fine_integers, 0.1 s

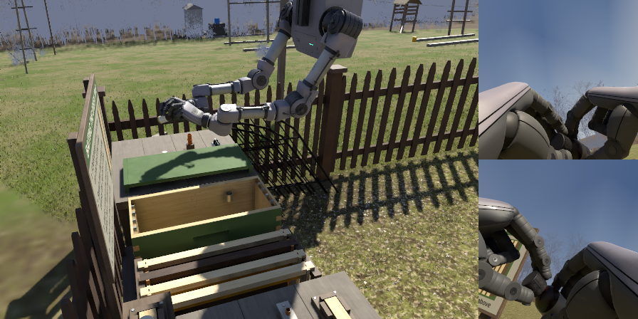R 713 -25 242, 69 58 -43, 49 6 87, 26, tips 16 24 125, 22 65 126, 5 65 125, -12 43 56, -28 41 51. L 682 3 255, 73 -57 -38, -44 4 -90, 16, tips 14 -31 124, 22 -62 125, 5 -62 126, -12 -42 57, -27 -39 52. Base. Camera 854 1430 783, -27 -84 -47, -95 31 -1
71257,-2508,24206,13083,20291,14608,2604,1648,2393,12463,2207,6518,12568,500,6477,12490,-1176,4263,5566,-2785,4063,5075,68249,308,25512,-12809,19686,-14842,1638,1372,-3071,12410,2176,-6184,12548,500,-6233,12552,-1166,-4185,5688,-2749,-3902,5179,0,0,0

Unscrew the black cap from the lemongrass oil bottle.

71304,-2362,24336,13021,20327,14659,1104,1948,6293,10763,2012,4272,11675,500,4749,11690,-1154,4185,5613,-2766,4073,5076,68366,390,25622,-12483,19713,-14782,1685,1390,-3072,12391,2176,-6284,12548,500,-6290,12499,-1166,-4073,5743,-2750,-3909,5293,3,-10,5
